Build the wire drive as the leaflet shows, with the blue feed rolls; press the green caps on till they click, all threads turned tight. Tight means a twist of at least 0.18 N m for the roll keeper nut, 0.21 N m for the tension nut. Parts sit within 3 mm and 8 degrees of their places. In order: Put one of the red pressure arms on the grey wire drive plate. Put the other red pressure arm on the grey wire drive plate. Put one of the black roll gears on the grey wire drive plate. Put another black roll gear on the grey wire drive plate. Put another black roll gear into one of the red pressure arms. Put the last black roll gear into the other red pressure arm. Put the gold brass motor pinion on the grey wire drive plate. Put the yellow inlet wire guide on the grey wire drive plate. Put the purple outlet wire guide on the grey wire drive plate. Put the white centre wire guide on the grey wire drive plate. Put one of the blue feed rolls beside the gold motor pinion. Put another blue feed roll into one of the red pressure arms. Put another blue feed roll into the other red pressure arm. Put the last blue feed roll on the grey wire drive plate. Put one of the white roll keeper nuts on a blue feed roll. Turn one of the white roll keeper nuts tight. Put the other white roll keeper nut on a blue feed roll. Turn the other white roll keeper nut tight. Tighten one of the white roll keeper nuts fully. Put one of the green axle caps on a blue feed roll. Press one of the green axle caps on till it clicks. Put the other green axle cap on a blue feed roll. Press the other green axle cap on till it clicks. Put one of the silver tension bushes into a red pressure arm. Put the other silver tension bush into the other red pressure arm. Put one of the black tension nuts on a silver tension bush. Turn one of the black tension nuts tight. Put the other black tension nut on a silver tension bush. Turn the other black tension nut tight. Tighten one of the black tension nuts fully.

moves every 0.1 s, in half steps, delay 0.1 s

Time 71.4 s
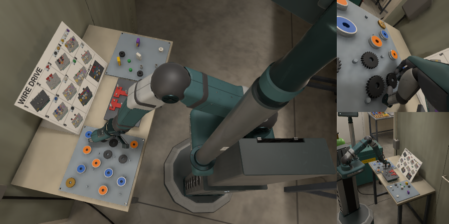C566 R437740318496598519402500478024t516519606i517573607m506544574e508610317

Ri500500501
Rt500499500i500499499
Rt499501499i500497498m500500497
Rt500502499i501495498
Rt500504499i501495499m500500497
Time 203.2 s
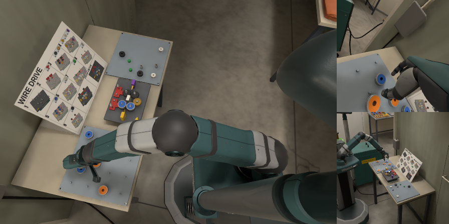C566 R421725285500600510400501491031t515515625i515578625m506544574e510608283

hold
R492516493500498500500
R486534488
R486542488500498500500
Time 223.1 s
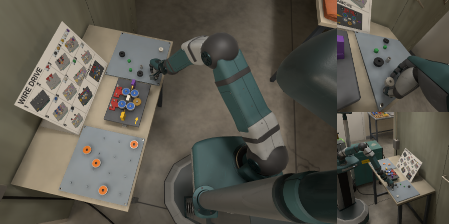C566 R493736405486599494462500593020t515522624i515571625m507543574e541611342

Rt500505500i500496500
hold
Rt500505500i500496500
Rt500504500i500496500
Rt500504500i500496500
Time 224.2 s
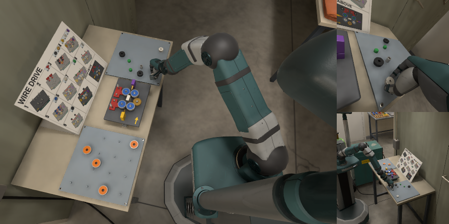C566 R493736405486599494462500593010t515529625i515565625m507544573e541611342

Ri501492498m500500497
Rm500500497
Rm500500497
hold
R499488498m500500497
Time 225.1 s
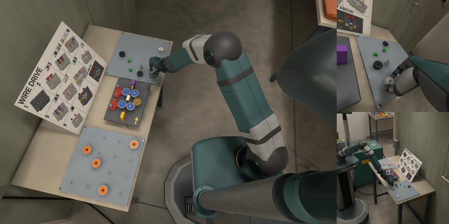C566 R493732404486599494461500592010t515529624i515565625m507544566e542606340

R458442428500486500500m500501498
R452450420499482498500
R448458416499482498500
R450466417498482501500
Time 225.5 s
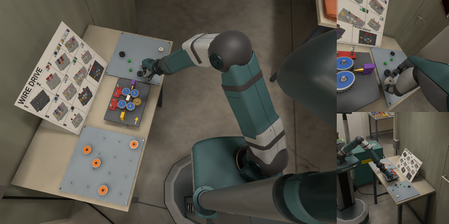C566 R484717389487599493452500587010t516529624i515565625m507545563e542595329

R453474422498484501500
R461484434497486500500
R469492448499488498500
R479498463500492500500
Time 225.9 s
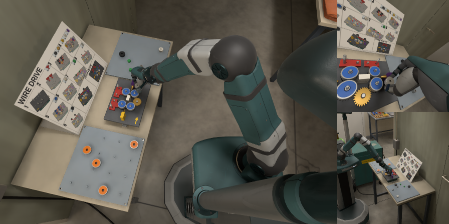C566 R475711373488599491441500581010t516529624i515565625m507545563e540590320

R488500482
hold
hold
hold
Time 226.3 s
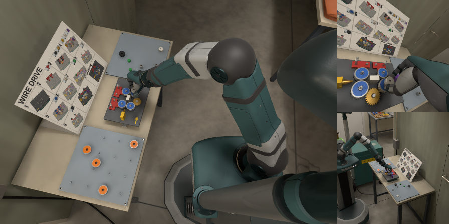C566 R472711368488599491439500579010t516529624i515565625m507545563e539589318

R500498500500500500500
hold
R500498500
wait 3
R500502500500498497500
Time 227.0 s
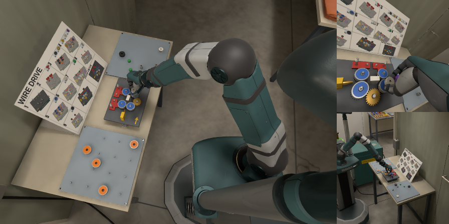C566 R472711368488599490439500579010t516529624i515565625m507545563e539589318

R500506500500496497500
R498510501
R500510500
R500510500
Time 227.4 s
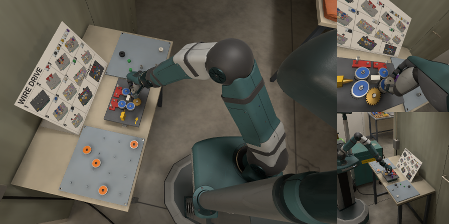C566 R472713368490599491437501578010t516529624i515565625m507545563e539590318

R502510499
R500510500
R500510500
hold
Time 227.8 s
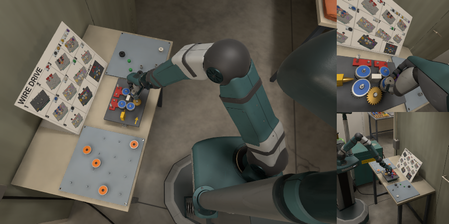C566 R472715368490599491437501578010t516529624i515565625m507545563e538591319

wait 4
R500502500
hold
R502502499
hold
hold
Rt501506499i501494499
Rt500502500i500498500
Rt500499500i500501500
Rt500497500i500503500
Rt500496500i500503500
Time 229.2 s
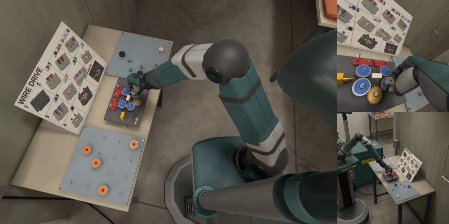C566 R472715368490599491437501578011t515529625i515566626m507545563e537592319

hold
Rm500499502
Rt500499500m500499506
Rt500499500
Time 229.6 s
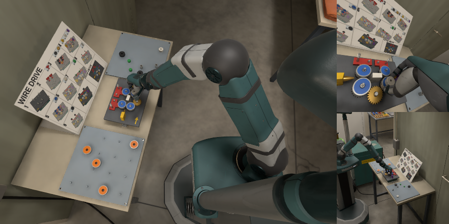C566 R472716368490599491437501578016t515525625i515569626m507544564e537592319

Rm500500506
hold
hold
R509500508500502500500t500501500i500499500m499500502
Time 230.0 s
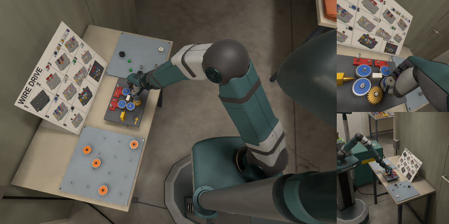C566 R472716368490599491437501578017t515525625i515569626m507544570e537592319

R515500516501504502500m499500502
R504500525m500500502
R488500527m500500502
R484502505500498500500m500500502
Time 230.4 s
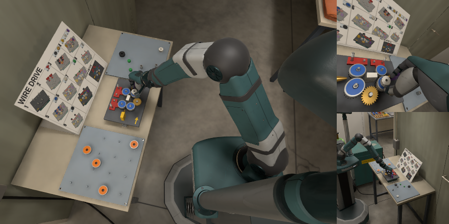C566 R473716372489599491439500579017t515524625i515568626m506543572e538592321

R482500484500494500500
R474500480500494500500t503507499
R469500484501494502500t505507499
R495498471501496502500t506510499
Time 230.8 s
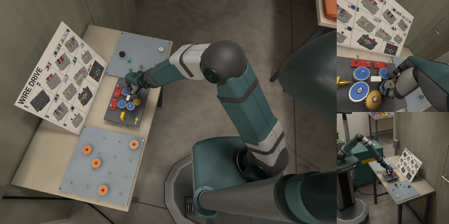C566 R469716369490599491436501577022t512519625i515568626m506543574e536593320

R525498460500498500500t505511499
R531498481500502500500t502505500
R523500513500506500500t499499500
R527502522499506498500t498497500i499496499
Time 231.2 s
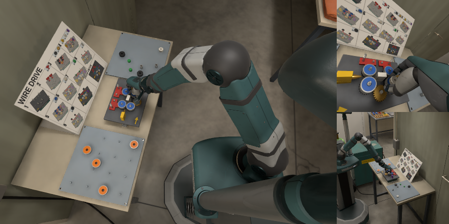C566 R472716364489599491436500577013t517529624i516572626m506543574e537591318

R535500518499506498500i499494499
R510500528500506500500t499498500
R477500541i501491498
R468502520500498500500i500497499
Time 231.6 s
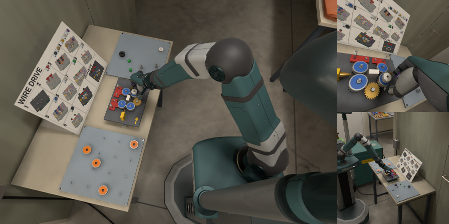C566 R474716370489599492439500579014t515526624i515568626m506543574e538591320

R477502487500494500500i500501500
R474498480500494500500t504505500
R469500484500494500500
R493500472501496502500t507508499
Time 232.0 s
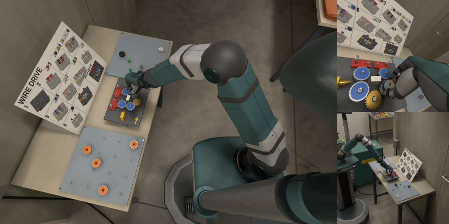C566 R469716369490599491436501577021t511519625i515567625m506543574e536593320

R525498460501498502500t505510499
R533498481500502500500t502504499
R526500513500506500500t499500500
R527502522499506498500t498498500
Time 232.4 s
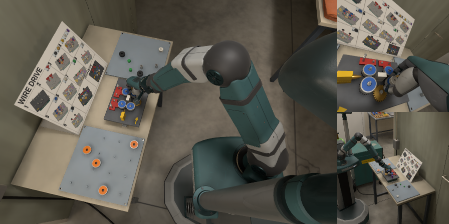C566 R472716364489599492436500576015t517528624i516572626m506543574e537591318

R534500517499506498500i499494499
R508500529500506500500i500492499
R477502541i500491499
R469502519500498500500i500497499
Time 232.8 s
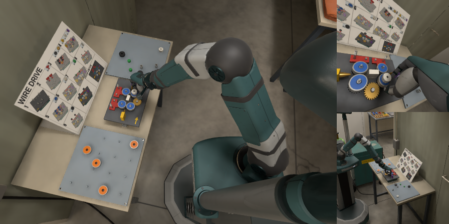C566 R474716370489599492439500579014t515526624i515567625m506543574e538591320

R477500487500494500500i500501500
R474498480500494500500
R469500484500494500500t506506500
R493500472501496502500t507508500
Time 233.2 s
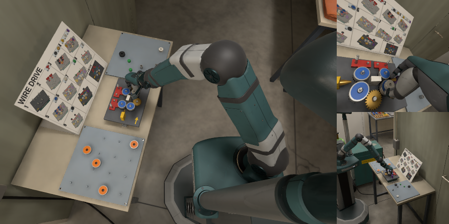C566 R469716369490599491436501577021t511519625i515567625m506543574e536593320

R525498460501498502500t505510499
R533498481500502500500t502504499
R524500514500506500500t499500500
R527502522499506498500t498498500
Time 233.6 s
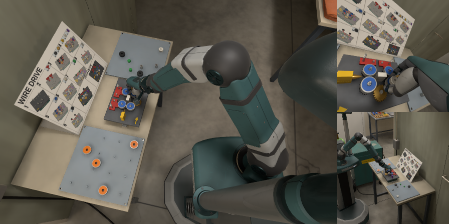C566 R472716364489599492436500576014t517528624i516572626m506543574e537591318

R535500518499506498500i499495499
R511500530500506500500t499498500i499493499
R477500541i500491499
R468502520500498500500i500497500
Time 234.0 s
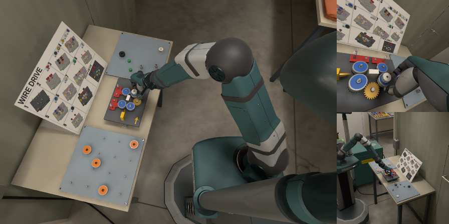C566 R475716370489599492439500579014t515526624i515568625m506543574e538591320

R477502487500494500500i500501500
R474498480500494500500t503505500
R469500484500494500500t506506500
R493500472t507509500
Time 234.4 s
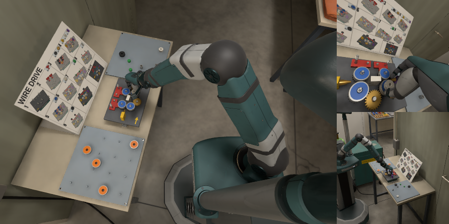C566 R469716369490599491436501577021t511519625i515567625m506543574e536593320

R525498460501498502500t505511499
R533498481501502502500t501504499
R524500511500506500500t499499500
R527502522499506498500i500496499
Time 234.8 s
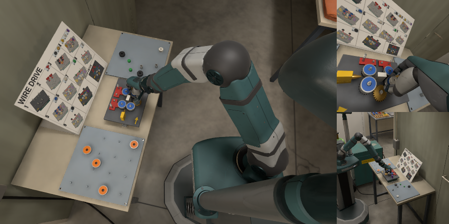C566 R472715364489599492435499576014t517529624i515572626m506543574e537591318

R533500519499506498500i500494499
R508500529500506500500i500492499
R477500541i500491499
R469502519500498500500i500497500
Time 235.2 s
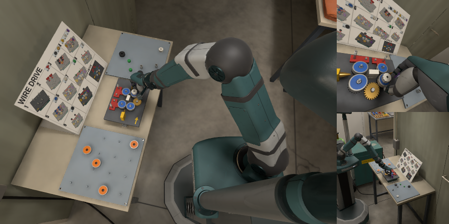C566 R474716370489599492439500579014t516526625i515567625m506543574e538591320

R477500487500496500500i500501500
R474498480500494500500
R469500484500494500500t506506499
R493500472501496502500t507508499
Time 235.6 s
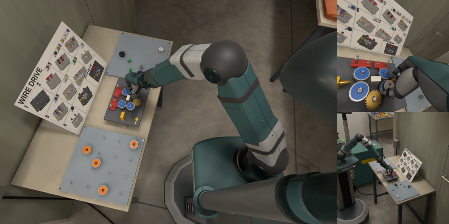C566 R469716369490599491436501577021t512519625i515567625m506543574e536593320

R525500460501498502500t505510498
R533498481500502500500t501504499
R524500514500506500500t499499500
R527502522499506498500
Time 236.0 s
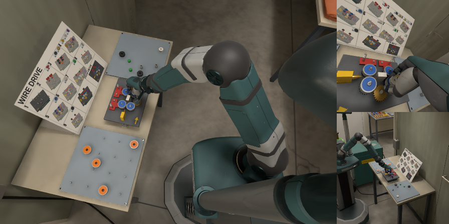C566 R472716364489599492436499577014t517528623i516572626m506543574e537591318

R535500518499506498500t498498501i499495499
R510500528500506500500i499493499
R477500541i500491499
R468502520500498500500i500497500
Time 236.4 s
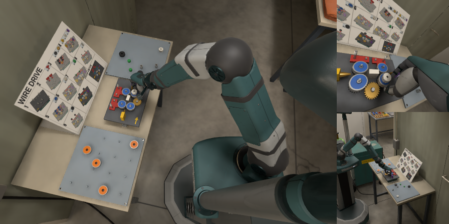C566 R474716370489599492439500579015t515526624i515568625m506543574e538591320

R477500487500494500500i500501500
R474498480500494500500t504504499
R469500484500494500500t507505499
R493500472t508508499
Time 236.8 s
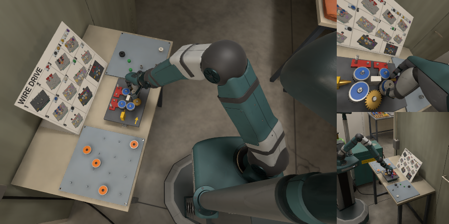C566 R469716369490599491436501577021t511519625i515567625m506543574e536593320

R525500460501498502500t506510499
R533498481500502500500t501504500
R523498513500506500500t499500500
R527502522500506500500t498498500i500496499
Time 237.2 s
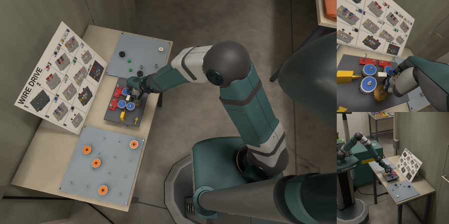C566 R472716364489599491436500577015t517528624i516573626m506543574e537591318

R536500517500506500500t498498500i499494499
R518500516i500492499
R492500519499502498500i500491499
R487502516i501493499
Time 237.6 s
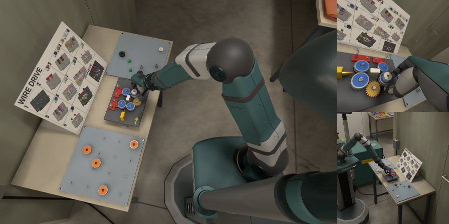C566 R476716368489599492438499579015t515526624i515570625m506543574e539591320

R495500507i500498500
R501498502i500502500
hold
hold
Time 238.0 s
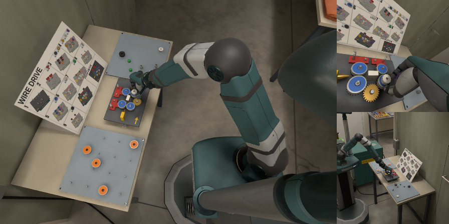C566 R474716370489599491439500579014t515526624i515566625m506543574e538592320

hold
R493500513
R485500522
R482502504500498500500
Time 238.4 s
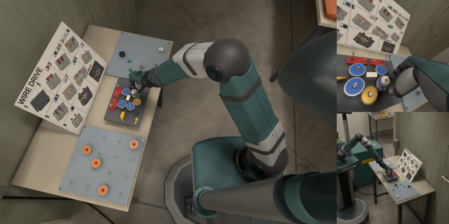C566 R473716372490599492439500579015t515525624i515567625m506543574e538592321

R481500482501496502500
R473500478501494502500t504505500
R468500482500494500500
R492500471500496500500t508509500
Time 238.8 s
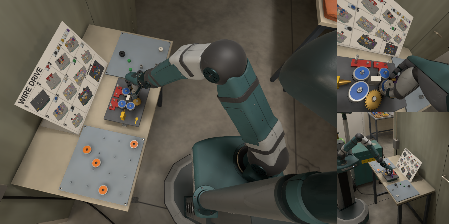C566 R469716369490599491436500577021t511519625i515567625m506543574e536593320

R525500460t506511499
R533498481500502500500t502504499
R524498511500504500500t499499500
R527502522500506500500t497497500
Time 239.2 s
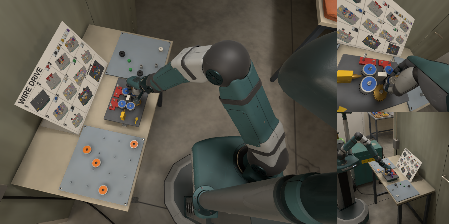C566 R472716364489599491435500576014t518529624i516572626m506543574e537591318

R533500519500508500500i499494499
R508500529i499492499
R477500541499502498500i500492499
R468502520i500498500
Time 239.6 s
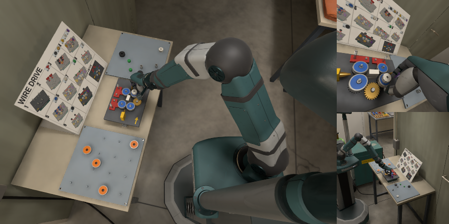C566 R474716370489599492439500579014t515526624i515567625m506543574e538591320

R477500487500496500500i500501500
R475498479501494502500t504505500
R469500484501494502500t507506500
R493500472500494500500t507509499
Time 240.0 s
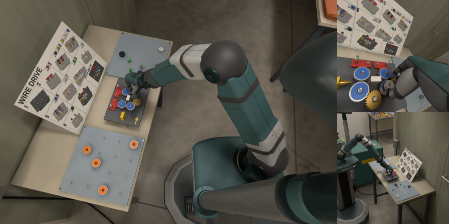C566 R470716369490599491437500577020t510520625i515567625m506543574e536593320

R526500459t505510499
R533498481500502500500t501504499
R524500514500506500500t499499500
R527502522500508500500
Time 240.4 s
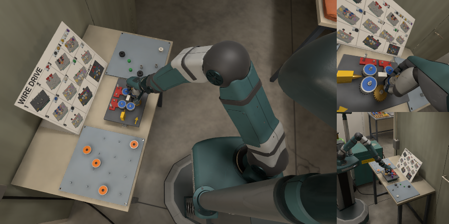C566 R472716364490599491435500576014t517528624i516572626m506543574e537591318

R535500518500508500500i499494500
R508500529i500492499
R477500541i500491499
R468500520t499499500i500497499
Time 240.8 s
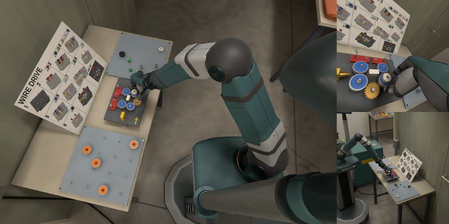C566 R475716369489599492439500579014t516527624i515569626m506543574e538591320

R477500487500496500500i500501500
R474498480501494502500t503505500
R469502484501494502500t506506500
R493502472500496500500t507509499i500501500
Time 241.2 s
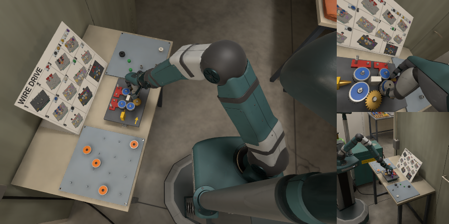C566 R469716369490599491436500577021t511519625i515567625m506543574e536593320

R525500460500498500500t505510499
R533498481t501504499
R526498513500504500500t499499500
R527502522499508498500
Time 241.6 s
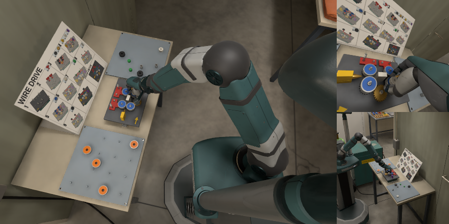C566 R472716364489599492435499576014t517528624i516572626m506543574e537591318

R533500519500508500500i499494499
R509498531500506500500i499492499
R477500541i500491499
R469502519500498500500i500497500
